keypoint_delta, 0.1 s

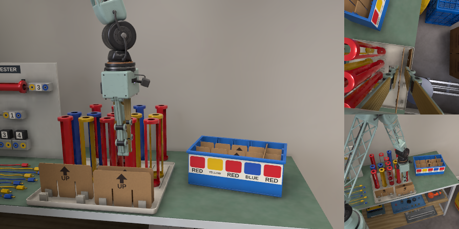R -151 319 972, 1 100 1, -16 1 -99, 23. Base. Camera 1311, 0 22 98, 100 1 0

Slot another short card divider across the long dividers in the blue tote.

R501507500496500499496500499 B500500500
